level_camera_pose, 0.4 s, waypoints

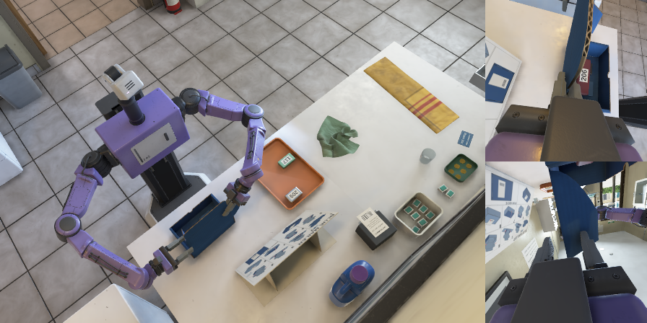R -344 1453 445, 74 17 65, -66 0 75, 50. L -191 1446 579, -58 62 -53, -68 0 74, 7. Base. Camera 1637, -7 87 49, 100 8 0
R414863361574517565434500575050 L452862395442562447432500574007 B500500500

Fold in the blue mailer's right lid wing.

R422863368573517566433500574024 L452862395442562447432500574000
